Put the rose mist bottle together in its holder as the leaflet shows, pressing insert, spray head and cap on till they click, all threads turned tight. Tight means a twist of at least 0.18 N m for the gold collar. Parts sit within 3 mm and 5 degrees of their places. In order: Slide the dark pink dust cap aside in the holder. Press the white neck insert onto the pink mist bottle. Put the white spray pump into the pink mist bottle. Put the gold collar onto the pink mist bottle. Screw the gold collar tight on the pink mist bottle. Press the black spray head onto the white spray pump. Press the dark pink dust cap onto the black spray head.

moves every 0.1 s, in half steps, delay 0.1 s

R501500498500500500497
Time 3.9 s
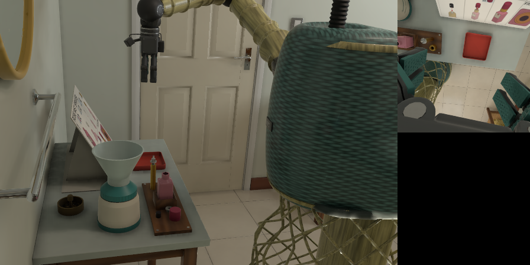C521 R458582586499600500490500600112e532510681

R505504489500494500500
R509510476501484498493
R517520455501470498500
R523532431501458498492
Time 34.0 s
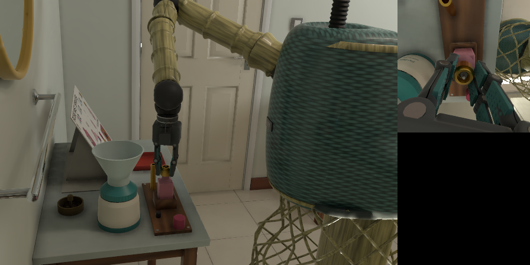C521 R479637523500600499600500493029e471522628

R500502500502554501500e498498495
R500502500500578500500
R500502500500594500500e500498496
R500502500502600501500
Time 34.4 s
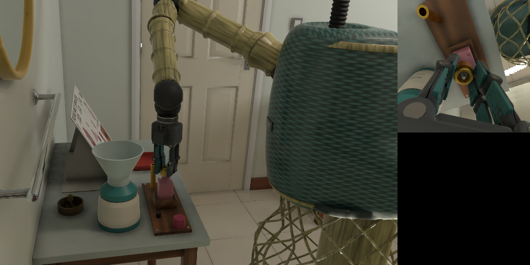C521 R479637523500600500582500443029e471521628

R500502500502602501500e500496496
R500502500500602500500
R499502502500602500500e501496498
R500502500502602501500e498496495
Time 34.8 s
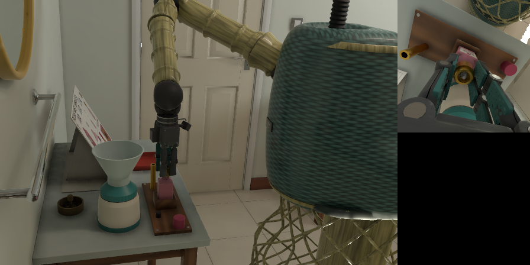C521 R479637523500600499519499402029e472520627

R500502500502602501500
R500502500502600501500e499494493
R500502500502600501500
R500502500502600501500e499494493
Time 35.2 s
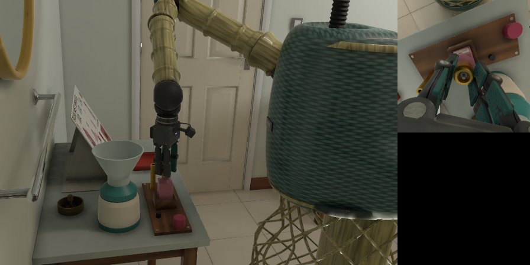C521 R479637523500600500446499416029e472518626

R502502501502600501500
R502502501502600501500e501492494
R500502500502600501500
R500502500503600499500e499494493
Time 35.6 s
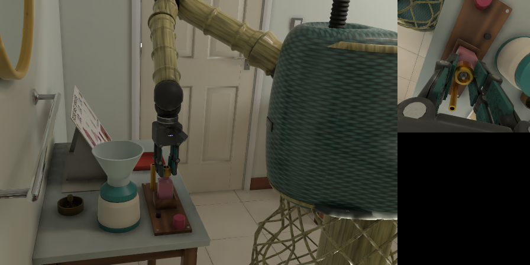C521 R479637523499600500403499477029e472516625

R502502501502600501500
R502502501502600501500e499494493
R500502500500602500500
R500502500500602500500e501492494
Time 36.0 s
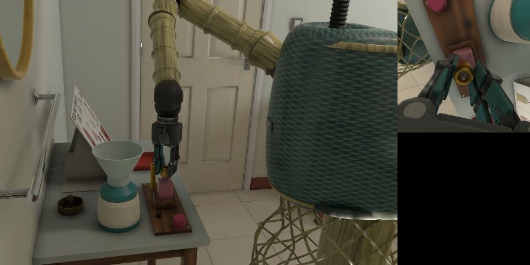C521 R479637523500600499414500551029e473515624

R502502501502600501500e500492491
R502502501502600501500
R500502500503602499500e501490489
R500502500503600499500e500494491
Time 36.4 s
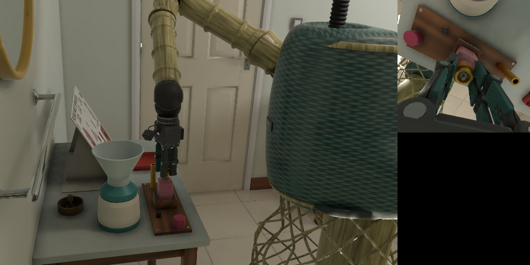C521 R480638523500600499463500593029e473513623

R502502501502600501500e500492491
R502502501502600501500
R500502500503602499500e500488487
R500502500503600499500e499492488
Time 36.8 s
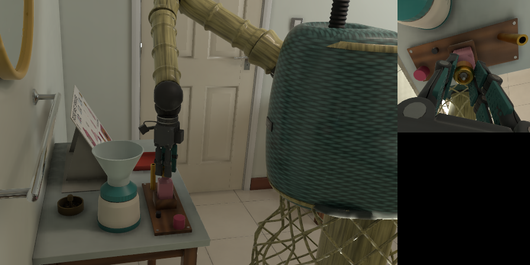C521 R479638523500600499546501589029e473510621

R502502501502592501500
R502502501502578501500e501490489
R500502500503550499500
hold
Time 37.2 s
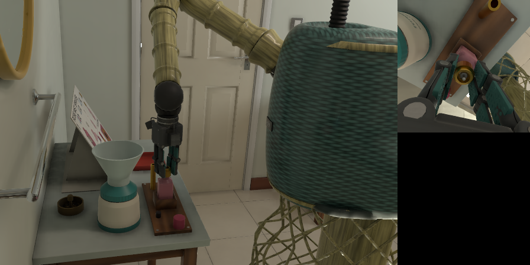C521 R479638523499600500587501550029e474509619

R500502500501504498500
hold
R502502501500500500515
hold
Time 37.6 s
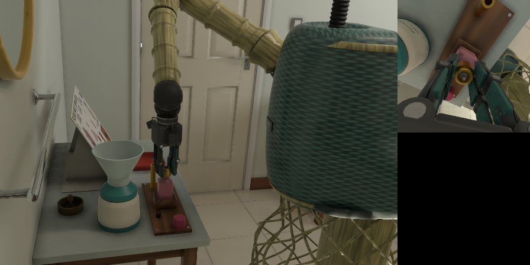C521 R479638523499600499588501548030e474508619

R500502500501498498500
hold
R501498498
R501498498500480500500
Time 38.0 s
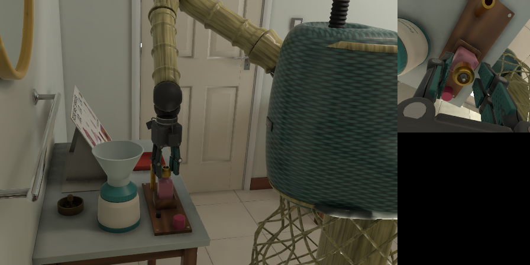C521 R479638523500600500587500549045e474509619

R500498500500454500500e498506504
R500500500500428500500e497512507
R500500500500410500500e498512510
R500500500500402500500
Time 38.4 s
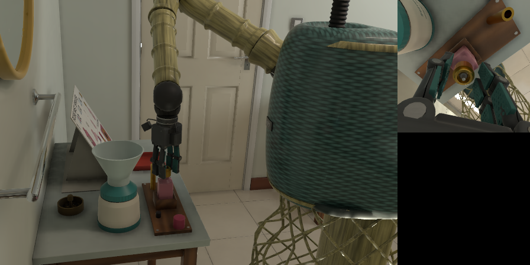C521 R479638523500600500554500584044e473510620

R501500498500400500500e497512507
R501500498500400500500
R500500500500398500500e498512508
R500500500500398500500
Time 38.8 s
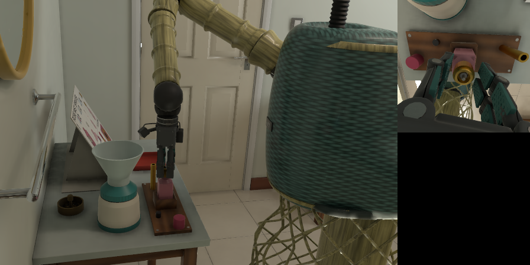C521 R479638523499600500490500600045e473512621

R500500500501400498500e497514507
R500500500501400498500
R500502500498400499500e498510508
R501500498498400499500e498512508
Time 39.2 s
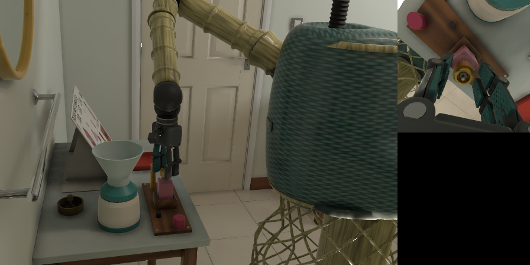C521 R479638523500600500424500565045e472514623

R501500498500400500500e497512507
R500500500500400500500
R500500500500400500500e498508504
R503500499500400500500
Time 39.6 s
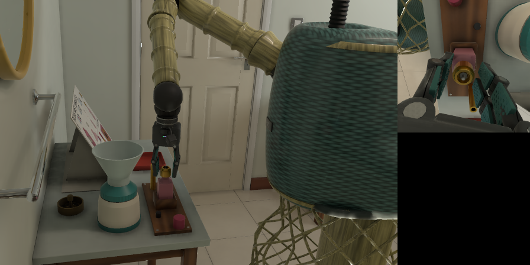C521 R479638523500600500401500485045e472517624

R503500499501398498500e497510505
R500498500501400498500
R498500499498400499500e499510506
R500500500498398499500e498510508
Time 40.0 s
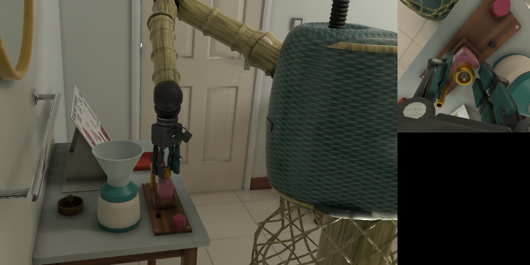C521 R479638523500600500439500421045e472518625

R500500500500398500500e497510505
R501500498500400500500
R501500498498402499500e500506504
R500500500498400499500e501508507
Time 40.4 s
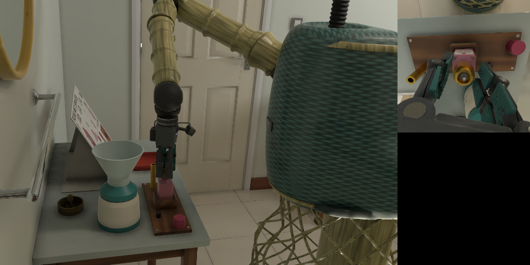C521 R480638523500600500511500401045e471520626

R500500500500400500500e498510508
R500500500500408500500
R501500498501418498500e498502504
R501498498500442500472
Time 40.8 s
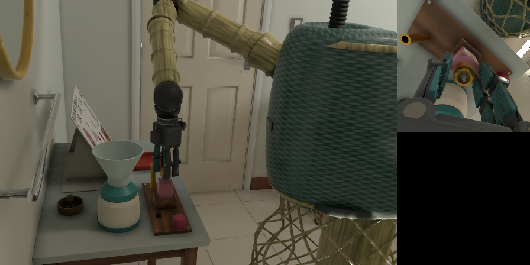C521 R479638523500600500567500426045e471521627

R500500500500472500500
hold
hold
hold
hold
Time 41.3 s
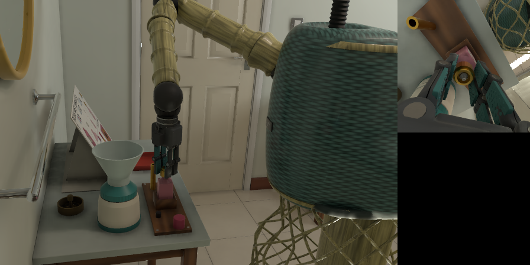C521 R479638523500600500580500440030e471521627

R500500500500514500500
R500500500500538500500e500502500
R500500500500564500500
R500500500500584500500e501498498
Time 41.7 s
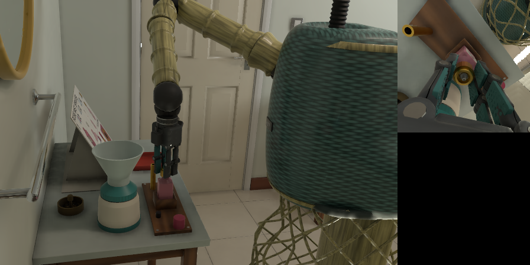C521 R479638523500600500561500421030e471521627

R501500498502596501500e499498497
R500502500502600501500
R500502500502598501500e500492496
R500502500502600501500e499496497
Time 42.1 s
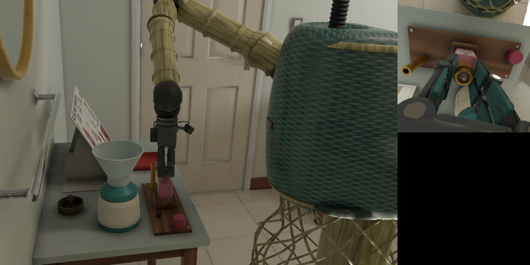C521 R479638523500600500492500400030e471520626

R500502500502598501500e498496495
R500502500502600501500
R500502500502600501500e500492491
R500502500502598501500e500498496
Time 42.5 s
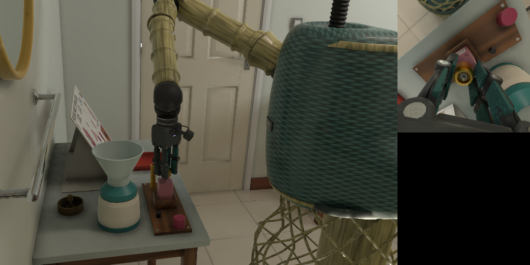C521 R479638523500600499432499426030e472518626

R500502500502598501500
R500502500502600501500e499494493
R500502500502600501500
R500502500502598501500e499494493
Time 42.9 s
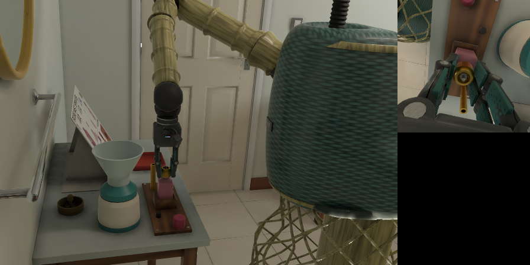C521 R479638523500600500400500492030e472517625

R502502501502598501500
R502502501502600501500e500492496
R502502501502600501500
R500502500502600501500e499494493
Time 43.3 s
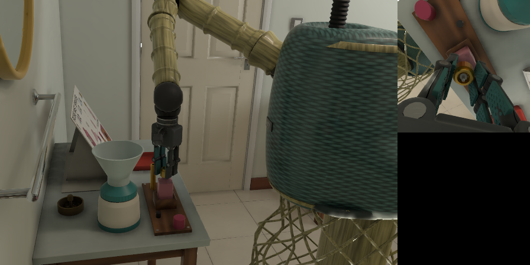C521 R479638523500600500421500562030e472516624

R500502500502600501500
R500502500502598501500e499494493
R502502501502598501500
R502502501502592501500e501492494
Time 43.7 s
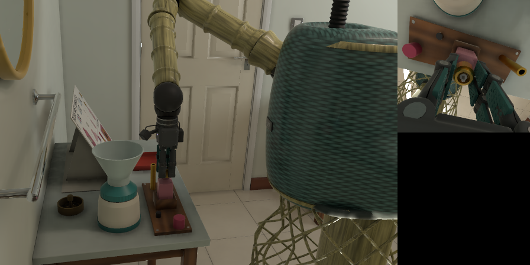C521 R479639523500600500485500599030e472514622

R502502501502580501500
R500502500501556498500
R500502500501526498500
hold
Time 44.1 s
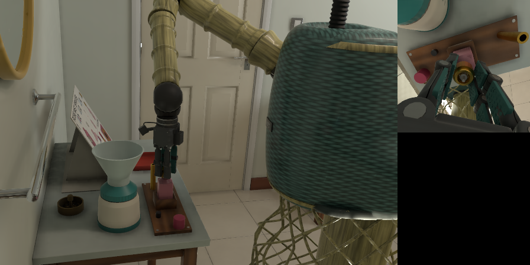C521 R479639523500600499535501594030e473512621

hold
R502502501502498501515
hold
hold
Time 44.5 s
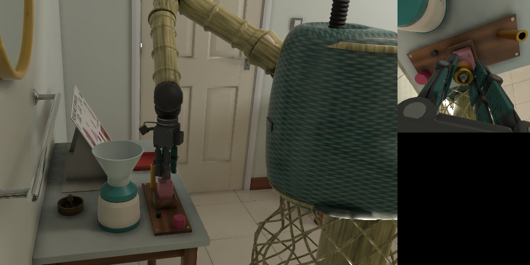C521 R480639523499600500536500593043e473512621

R501500498501500498500
R501500498501496498500
R498500499500474500500e497508505
R500498500500448500500
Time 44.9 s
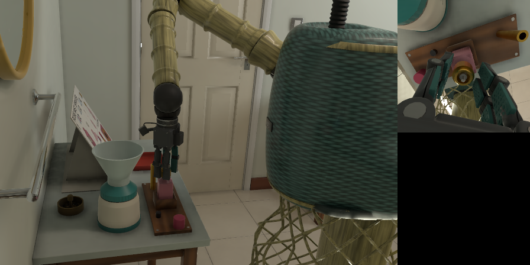C521 R479639523500600500528500596045e472513621

R500498500500426500500e498506508
R501500498498410499500
R501500498498402499500e498512508
R500500500500400500500e497512507
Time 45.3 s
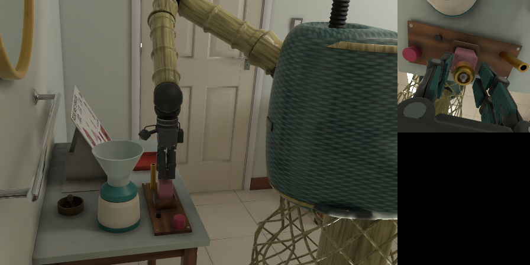C521 R479639523500600500465500594045e472514622

R500500500500400500500
R500500500500400500500e498508504
R501500498500402500500
R500500500501402498500e497512505
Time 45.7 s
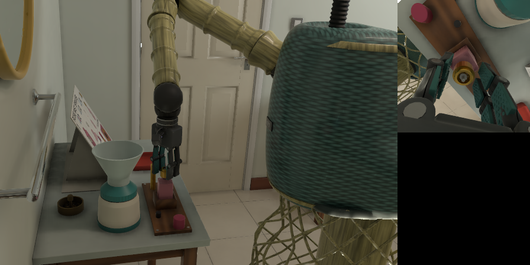C521 R480639523500600500410500544045e472516623

R500498500500402500500
R500500500498400499500e500510504
R501498498498400499500e499508506
R501500498500402500500e498508504
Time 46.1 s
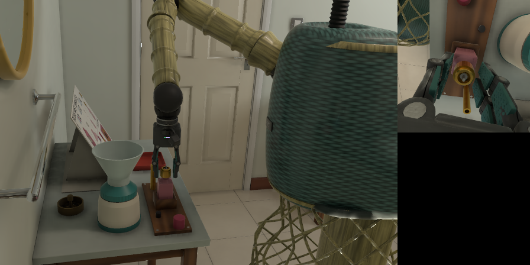C521 R479639523500600500402500480045e472517624

R500500500500400500500
R500500500500400500500e498508504
R500498500500402500500
R500500500501402498500e498508504
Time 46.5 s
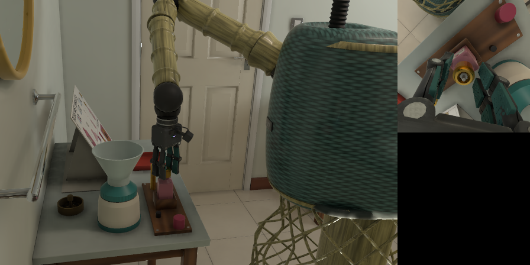C521 R479639523500600500442500418045e471519625

R501500498501402498500
R501500498498402499500e499508506
R501498498498400499500e499506511
R502500501498400499500e499508506
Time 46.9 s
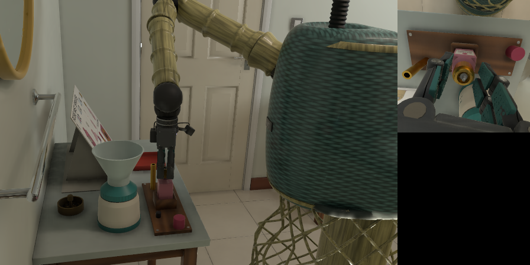C521 R479639523500600500513500401045e471520626

R500500500500404500500e499506506
R500500500500414500500
R500500500500430500472e499504502
R500500500500460500500
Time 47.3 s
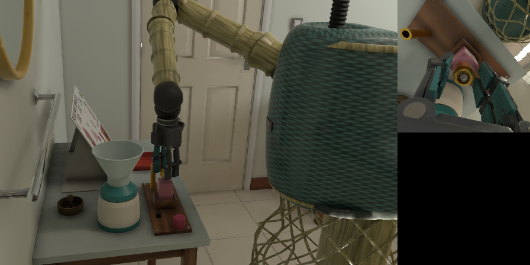C521 R479639523500600500576500436044e471521627

R500500500
hold
R501500498500504500500
R501500498500526500500
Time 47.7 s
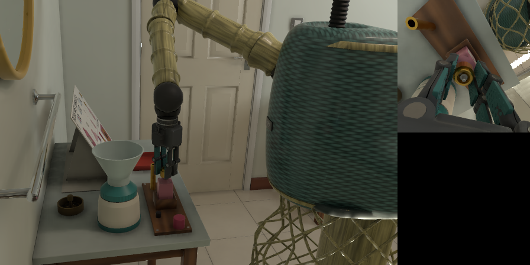C521 R479639523500600500580500440030e471521627

R500500500500552500500e501498498
R500500500500574500500
R500500500500590500500e501498498
R500500500500598500500e501500498
